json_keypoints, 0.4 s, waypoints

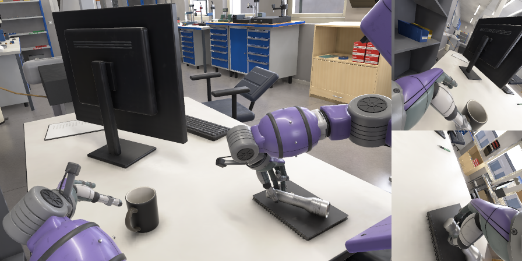R 554 -13 40, -35 -19 -92, 51 -86 -2, 23, tips 18 26 124, 24 65 125, 6 64 125, -10 43 56. L 647 436 158, 30 -77 -57, -93 -37 0, 92, tips 15 7 124, 21 -97 127, 4 -101 125, -12 -101 122. Camera 17 505 545, 82 -42 -38, -48 -88 -7
{"right": {"points": [596.5, 10.1, 149.7, 543.2, 5.7, 40.2, 565.3, -31.1, 39.3], "thumb": [17.6, 26.4, 124.4], "index": [24.0, 64.6, 125.3], "middle": [5.7, 64.0, 124.7], "ring": [-9.9, 42.8, 55.7]}, "left": {"points": [610.5, 527.5, 226.4, 594.8, 415.1, 158.4, 698.6, 456.3, 158.0], "thumb": [15.1, 7.4, 124.5], "index": [20.8, -97.5, 126.7], "middle": [3.6, -101.1, 125.3], "ring": [-12.4, -101.1, 121.6]}}

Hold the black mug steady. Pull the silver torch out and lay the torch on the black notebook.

{"right": {"points": [599.5, 11.1, 144.7, 548.5, -2.1, 36.0, 562.5, -26.2, 35.9], "thumb": [16.3, 53.4, 114.4], "index": [21.5, 50.7, 121.4], "middle": [5.4, 52.9, 120.7], "ring": [-9.9, 42.4, 56.0]}, "left": {"points": [610.3, 527.6, 226.6, 594.3, 415.0, 158.6, 698.7, 456.4, 158.3], "thumb": [15.2, 6.8, 124.5], "index": [20.9, -101.5, 125.8], "middle": [3.6, -101.3, 125.3], "ring": [-12.4, -101.3, 121.6]}}
